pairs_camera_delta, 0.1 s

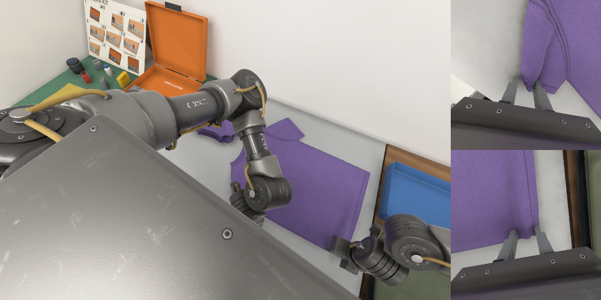R 352 317 621, 9 38 92, 87 43 -25, 36. L 53 246 665, 0 52 86, 100 -4 2, 30. Base. Camera 711, 0 -52 -86

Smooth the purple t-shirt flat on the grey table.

R: position x=+5 y=+3 z=-1 rotation rx=+0.0 ry=+0.0 rz=+0.1 grip=+14 | L: position x=-6 y=+0 z=+1 rotation rx=+0.0 ry=+0.2 rz=+0.4 grip=+20 | base forward=+0 left=+0 turn_left=+0.0
